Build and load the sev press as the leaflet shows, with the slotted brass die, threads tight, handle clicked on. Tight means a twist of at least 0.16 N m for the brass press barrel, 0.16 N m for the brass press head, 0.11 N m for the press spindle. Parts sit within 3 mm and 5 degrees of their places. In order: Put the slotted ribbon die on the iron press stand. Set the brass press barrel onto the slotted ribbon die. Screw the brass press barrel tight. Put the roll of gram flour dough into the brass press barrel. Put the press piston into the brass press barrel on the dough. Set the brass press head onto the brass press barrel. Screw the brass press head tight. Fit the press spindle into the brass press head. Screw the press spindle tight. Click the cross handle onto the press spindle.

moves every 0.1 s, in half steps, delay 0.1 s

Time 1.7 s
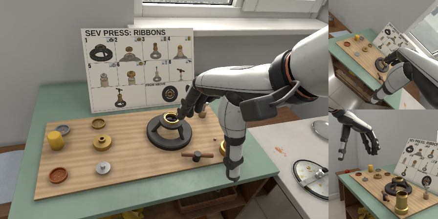C541 R531578317500600501454499589136t521485675i530648677m506649678r482650673l460647646e574488192

hold
Ri499500500m500498500
Ri497500500m500473498r500485502l500497502
Ri494500500m501437479r501441491l502469509
Ri493500499m502422446r502416458l509424494
Rm503443439r503428424l511413455
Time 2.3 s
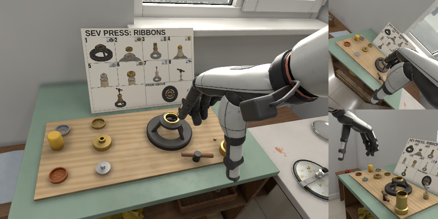C541 R531578317500600501454499589119t521485675i525648677m506602667r483609671l461628653e574488192

Rm502476456r501466433l506444432
R500500500r501494464l502483451
Rm500498491l501501480
Ri499501500m500500493r501501497l501501494
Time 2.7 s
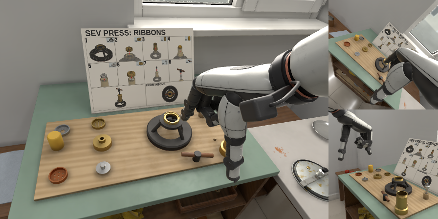C541 R531578317500600501454499589097t521484675i522643678m509562612r485557596l469554591e574488192

R497502503500498500500t500506501i499496500l501501495
R490506509500496500500t500511501i500490500l500501496
R476516519500492500500t500513501i500488500
R465524529500488500500t500513500i500489500
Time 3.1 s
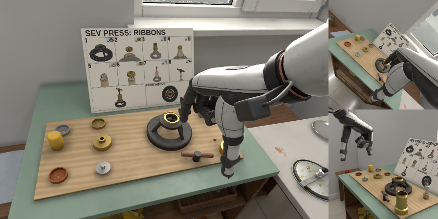C541 R529579318500600501452499588085t522493676i521635678m509562606r486557594l470555585e573488194

R452534541500484500500t500513500i500488500
R440538551501480502500t500513500i500488500
R435544555501478502500t500513500i500489500
R433546557501476504500t500512500i500488495
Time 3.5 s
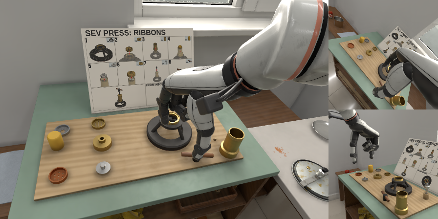C541 R518587328501600500441501581061t522509677i521620678m509562606r486557594l469555585e569488209

R431546558501476504500t500510499i500488489
R431544558503476503500t500509494
R429546556503476503500t500510486i500496491
R431546556503478503500t501506497i500497500m500500499
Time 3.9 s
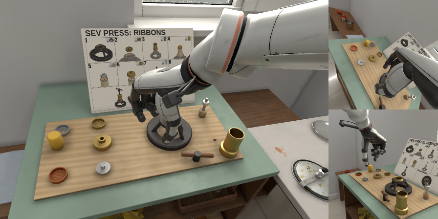C541 R505596339501600499429501570042t522521675i522607668m509562606r486557594l469555585e562492230

R431544558503478503500t500510505i501488500m500500496r500500497l501501497
R431544558503476503500t500498501i500500498m501500500r500499500l501500500
R431544558501476504500t500503494i500500499m500500501
R431546558501478504500t500509492i501496498m500500499r500500498l500500498
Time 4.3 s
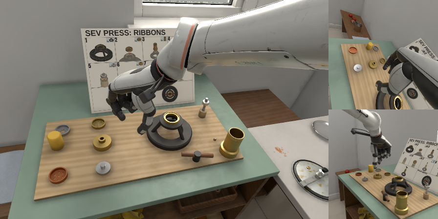C541 R490606352502600499417502556028t522530673i522599666m509562603r486557592l470556583e553502249

R431546558503478503500t501519493i503484496m500500495r500500496l501500496
R431544558503476503500t501515496i502486496r500500496l501501496
R435542555503478503500t501506498i501494498m500500495r500500496l501501496
R442538550502480506500t499487498i499508495m500499505r500500503l500500503
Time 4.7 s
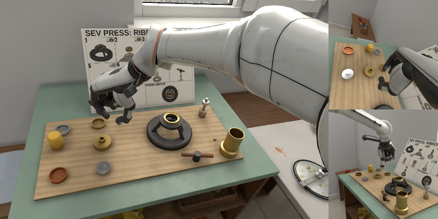C541 R475616364502600499409502541009t523545663i524589662m509562600r486557589l470556581e544519266

R446534545502482506500t501484496i499514497m500499505r500501505l500500502
R455528538503486503500t497485499i498515502m500500506
R463524530502488501500i498509505r500500503l500500502
R471516527503490503500
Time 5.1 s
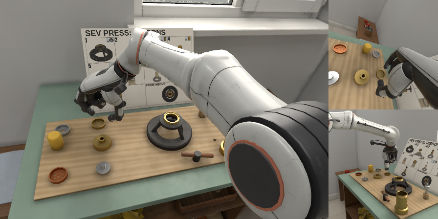C541 R462625375501600499404501527031t522530661i523603661m509561605r486557593l470556582e537542278

R477514521501492504500
R487510512501496502500
hold
Rt502500500
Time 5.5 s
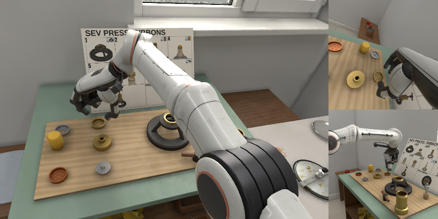C541 R458628379501600500402501522034t520528662i522605663m509562605r486557594l469556584e534563283

hold
hold
R501498498
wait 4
R503496497
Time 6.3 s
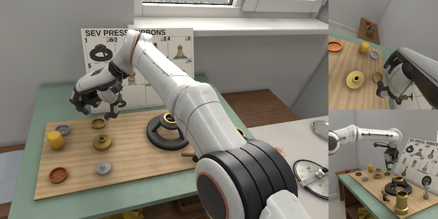C541 R457628379500600500402500522034t522528662i522605663m509562605r486557594l469556584e534563283

hold
hold
hold
R502506493
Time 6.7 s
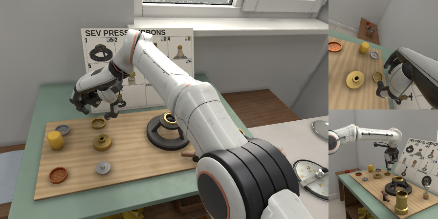C541 R458627379500600500402500522034t522528662i522605663m509562605r486557594l469556584e534562283

R502514491
R502524493
R503532495
R501532498
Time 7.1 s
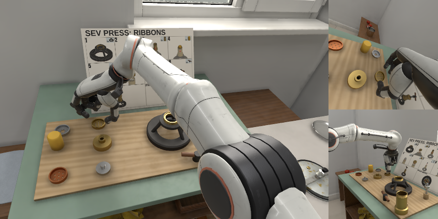C541 R458632378500600500402500522034t522528662i522605663m509562605r486557594l469556584e534559282

R501524498
R501516498
R502506499
R502504499
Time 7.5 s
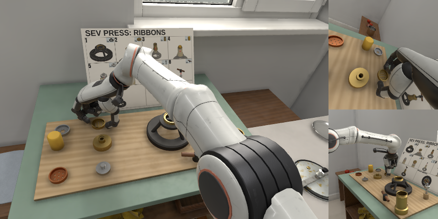C541 R458637378500600500402500522034t522528662i522605663m509562605r486557594l469556584e534561283

hold
Rt499500500i500501500
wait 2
R502506499t501505493i501495493
R502508499
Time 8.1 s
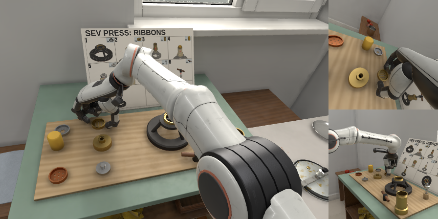C541 R458637378500600500402500522034t522528662i522605663m509562605r486557594l469556584e534561283

R502508499
R502502499t501502498i501497499
R503502497i501495500
R503502497t501502500
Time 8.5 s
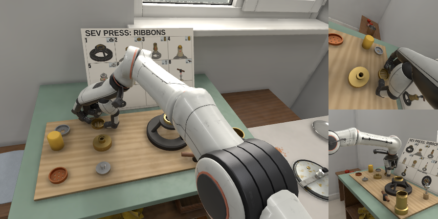C541 R458639378500600500402500522026t523533655i523599656m509562605r486557594l469556584e534563283

R501502498t499500502i500499500r500500499
R501504498t500506501i501496498m500500497r500501497l501500498
Rt500511499i501492497m500499495r500500496l501501496
R501502498t500512498i501490496r500500496
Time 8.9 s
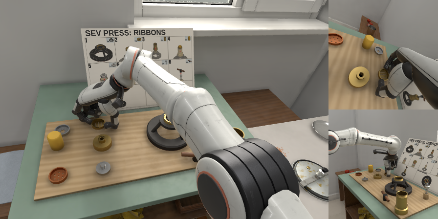C541 R458639378500600500402500522024t523533656i524597656m509562604r486557592l470556583e534562283

R501498498t501513495i501488496m500500495r500500496l501501496
R501492498m500500495r500500496l501501497
R503484497r500500496l500501497
R508478498500502500500m500500496r500501496l500501497
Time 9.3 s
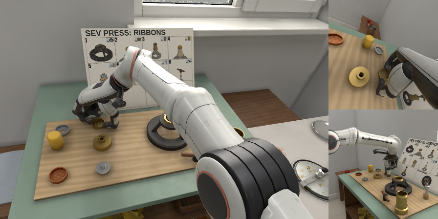C541 R458638378500600500402500522022t523535655i524597656m509561597r486557587l470557578e534562283

R518472499500508500500m500500496r499501496l500501497
R529468498500514500500
R541458496501522502500m500501496r499501496l500501497
R553454495500528500500
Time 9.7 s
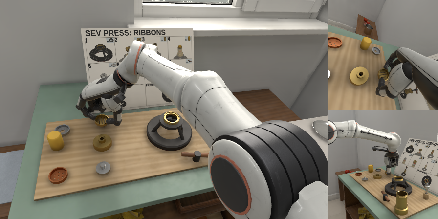C541 R462633378500600500404500530022t523535655i524596656m509561593r486558583l469559575e536552281

R561452495502532499500
R561454495502532499500i502488496m500502498r500502499l500500499
R563456494499534498500
R565456495499534498500
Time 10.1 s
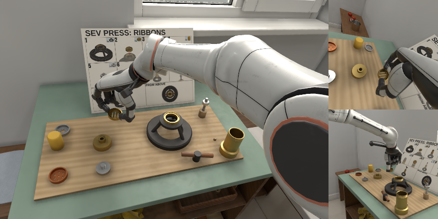C541 R475623377499600500415499552023t523535655i524596656m509563589r486559580l469559573e542531274

R563460494499532498500r500502499
R567466495499534498500
R570476496499534496500
R570486496499534496500
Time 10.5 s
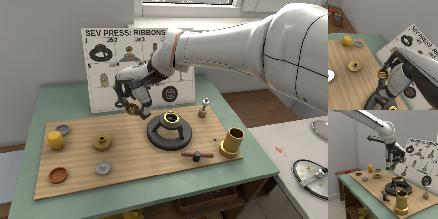C541 R487616377499600500429499570023t523535655i524596656m509564589r486561580l469559572e549517266

R572496496499534498500
R576502495499534498500
R576504495499532496500
R572504496501532496500
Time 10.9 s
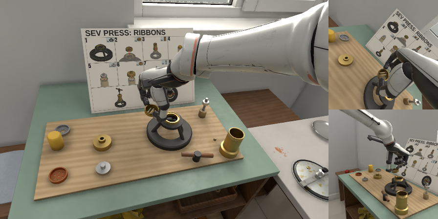C541 R503615376498600500449499586023t523535655i524596656m509564589r486561579l469559572e553510259

R563504496501528498500
R551504497499522498500
R537502499499516496500
R525502499499510496500
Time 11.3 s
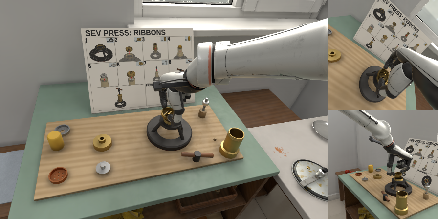C541 R518616375498600500470500595023t523535655i524596656m509564589r486561579l469559572e557506256

hold
R504498499501502498500
hold
hold
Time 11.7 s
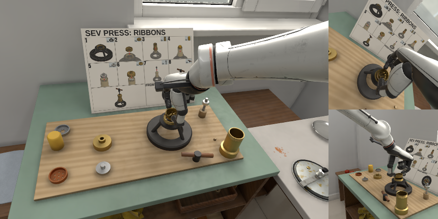C541 R520617375500600500474500596023t523535655i524596656m509564589r486561579l469559572e557506255

hold
hold
hold
R502498499494500502500
R502498501488500503500
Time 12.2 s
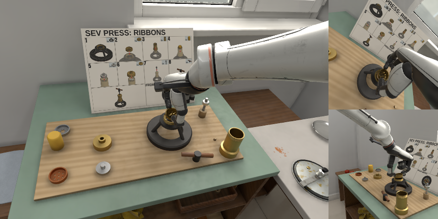C541 R520617375500600500474500596023t523535655i524596656m509564589r486561579l469559572e557506255

R503498503481500506500
R501498502477500507500
R501498502479500506500
R502498499485500504500
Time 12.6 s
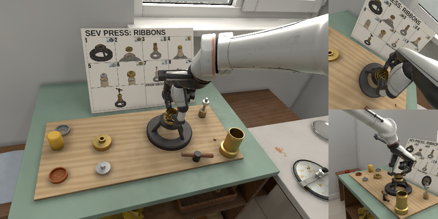C541 R520617375497599487473511596023t523535655i524596656m509564589r486561579l469559572e558509260

R502498499
hold
hold
hold
hold
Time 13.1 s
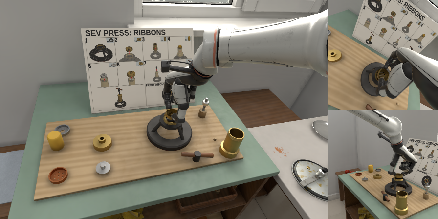C541 R520617375495598481473517595023t523535655i524596656m509564589r486561579l469559572e558512263

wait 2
R500500500
R501504502
R503510503
R502514501
R502512499
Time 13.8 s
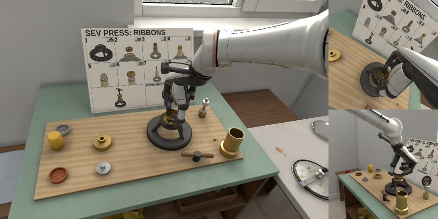C541 R520618375495598481473517595023t523535655i524596656m509564589r486561579l469559572e558513264

R501510498t502513495i502489497
hold
hold
hold
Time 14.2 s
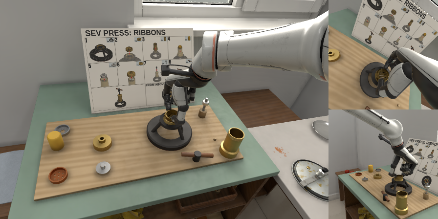C541 R520619376495598481473517595024t524533655i525594655m509564589r486561579l469559572e558513264

Rt500507498i500495499
R501504496t499500500i500500501
R501500496t500499500i500501500
R501498496t500498500i500502500
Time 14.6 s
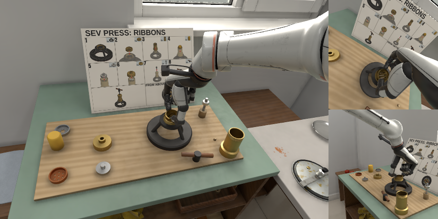C541 R520619376495598482473516595025t524533655i525594655m509564589r486561579l469559572e558513264

R501494496t500497500i500503500
R499492498t499497500i499504500
R500490500t497497503i498508506m500498506r500497504l501498504
R499488498t497499503m500497510r500496505
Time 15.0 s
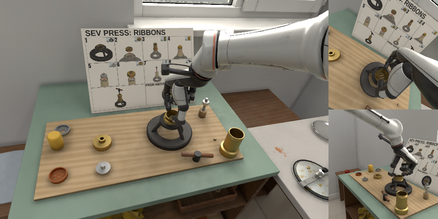C541 R520619376495598481473517595029t524530655i525597655m509564589r486561579l469559572e558513264

R501484498i498505505m500497511r500497509l501498508
R501478498t499500502m500500509r500499505l501498506
R502470499t500500502m500501507r500500504l500500505
R500464500t501500502r500500503l500500502
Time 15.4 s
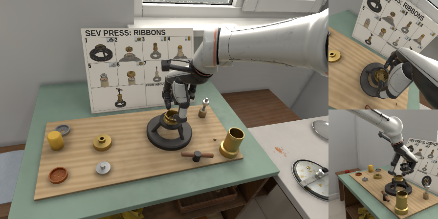C541 R520616375495598481473517595032t521529658i522604661m509561599r486557587l469557579e558512263

R499468498l500500503
R499478498t501500500m500500501r500500503
R501488498r500500503
Rr500500503l501500501
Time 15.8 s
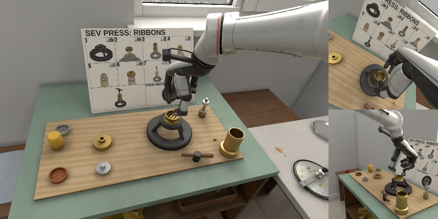C541 R520610376495598481473517595033t522529661i522604661m509562605r486557591l469556583e558511261

hold
hold
hold
R501504498506500498500
R501512498513498496500
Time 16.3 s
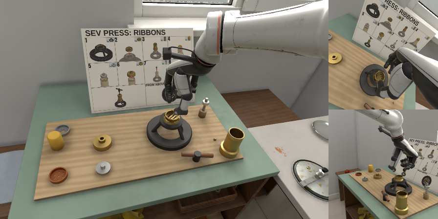C541 R520609375495598481473517595033t522529660i522604661m509562605r486557594l470556584e558510261

R500520494521498494500
R502524493526500495500
R502524493522500496500
R501522496512500497500
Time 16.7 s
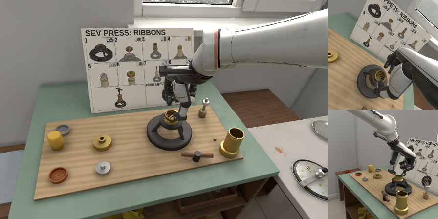C541 R520614376499600495473505596033t522529660i522604661m509562605r486557594l470556584e558507257

R499518496
R501512498502500499500
R501504498
hold
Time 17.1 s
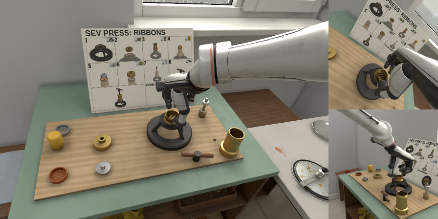C541 R521618376500600500473500596033t522529660i522604661m509562605r486557594l470556584e557506256

hold
hold
R502500499t501502495i501497495
R502504499t501505494i501495495
R501506498i501495496
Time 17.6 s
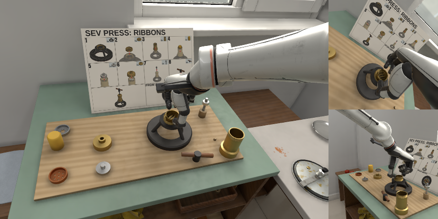C541 R521618376500600500473500596030t523530658i523602658m509562605r486557594l470556584e557506256

R499504498i501496499
R499502498t501502500i501495500
R501504498t500497503i501495500
Rt500498502i499500500
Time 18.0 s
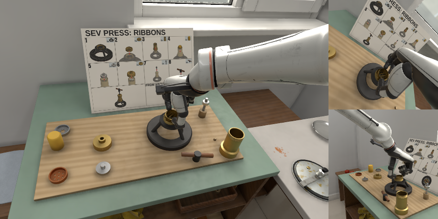C541 R521619376500600500473500596024t523534655i524597656m509562605r486557594l470556584e557507257

R501502498t499503500i500497498m500500498r500500498l500500499
Rt500510498i501493497m500499495r500500496l500500496
Rt501513497i502489496r500500496l501500496
R502496499m500500495r500500496l501501496
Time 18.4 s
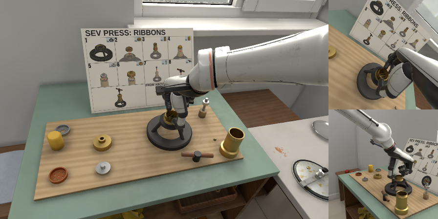C541 R521620376500600500473500596024t523533655i524596656m509561603r486557592l470556583e557507257

R502488499t502513495i502488496m500500495r500500496l501501496
R500482500r500500496
R499480498i502488497m500500496r500501496l500501497
Rm500500496r500501496l500501497
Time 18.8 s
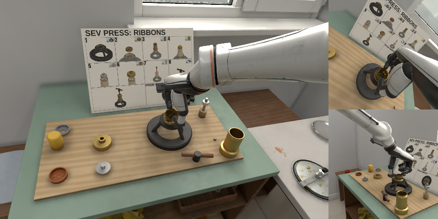C541 R521618376500600500473500596022t524535655i524595656m509561597r486557587l470557578e557506256

hold
R502498499m500501496r499501496l500501497
hold
hold
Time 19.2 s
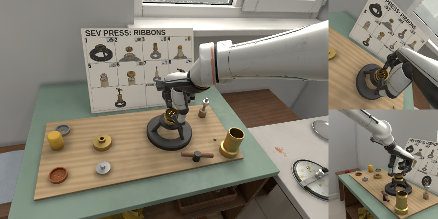C541 R521616376500600500473500596022t524534655i525595657m509562592r486558582l469558574e558506256

Rm500502498r500502498l500501499
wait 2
R500498500496500501500
R500498500492500502500
R502498499488500503500
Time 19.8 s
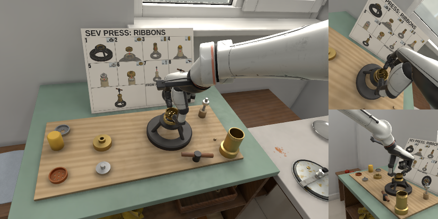C541 R521616376500600499473501596024t524534655i525595657m509564589r486560580l469560572e558506256

R502498499487500504500
R502496501489500505500
R502498499491500505500
R502496499
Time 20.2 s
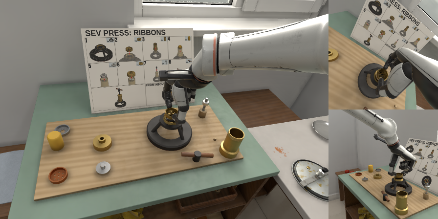C541 R521616376497599490473509596024t524534655i525595657m509564589r486560580l469560572e558509259

hold
hold
R499498498
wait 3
R501502498
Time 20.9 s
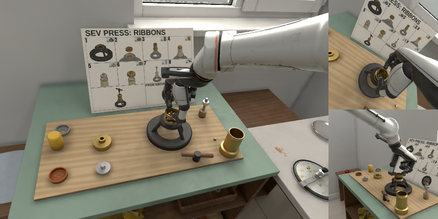C541 R521616376496599488472510596024t524534655i525595657m509564589r486560580l469560572e558509260

R501506498
R501510498
R501512498
R501512498
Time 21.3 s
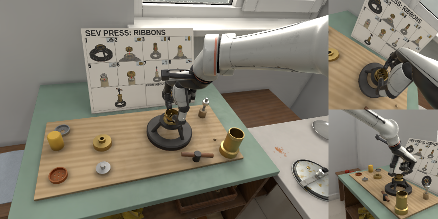C541 R521618375496599488472510596024t524534655i525595657m509564589r486560580l469560572e558510260

R499506498
hold
hold
Rt500507497i500495498
R501498498t500501500i500500501
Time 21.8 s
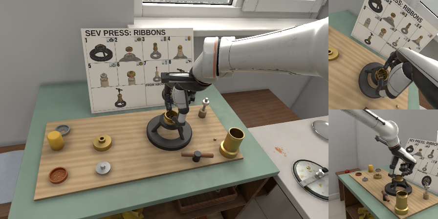C541 R521619376496599489472510596024t524534655i525594656m509564589r486560580l469560572e558510261

R501496498t500499500i500501500
R501494498t500498500i500502500
R499492498t500497500i500503500
R499490498t500497500i500503500
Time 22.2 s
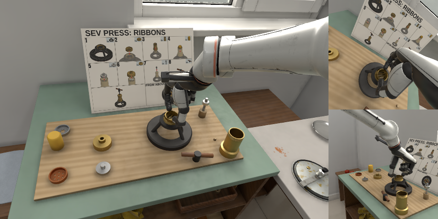C541 R521619375496599488472510596025t524533655i524595656m509564589r486560580l469560572e558510261

R501488498t495495506i498508505m500498506r500500504l501497503
R502488499t498498503m500499508r500498505l500498504
R502486499t498500502i498505504m500499508r500496506l501497508
R499480498t500501501m500500509r500498507l500500505
